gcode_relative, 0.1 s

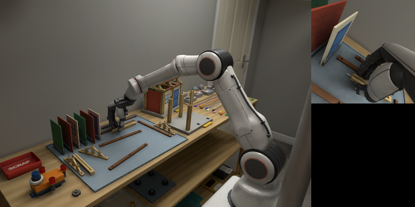R 788 26 35, 0 0 -100, 100 -2 0, 21, tips 22 47 176, 33 89 178, 9 89 178, -14 57 93, -30 55 84. Base. Camera -113 726 616, 63 -69 -36, -73 -68 4

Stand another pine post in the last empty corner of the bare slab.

G91 G1 X0.1 Y-0.1 Z-1.3 A0.0 B0.0 C0.0 S24.3
